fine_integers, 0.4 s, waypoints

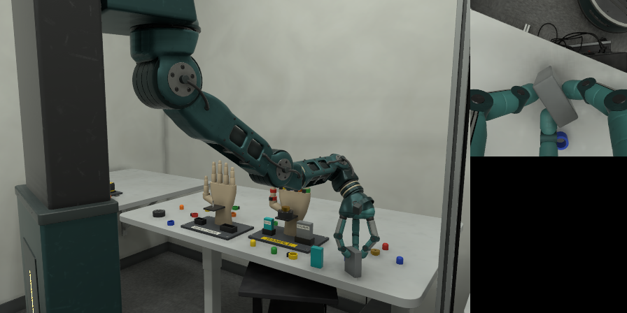R 590 -75 61, -18 -15 -97, -13 98 -13, 25, tips 0 -19 151, 21 12 152, -16 9 150. Base. Camera -257 -669 459, 59 79 -14, 80 -60 0
58956,-7537,6093,1742,-29389,2147,2473,0,-1893,15055,2102,1213,15239,-1627,939,15046,0,0,0

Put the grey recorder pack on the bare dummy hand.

58951,-7421,7135,1750,-29407,2059,909,0,-1218,14754,639,356,14525,-664,419,14591,0,0,0
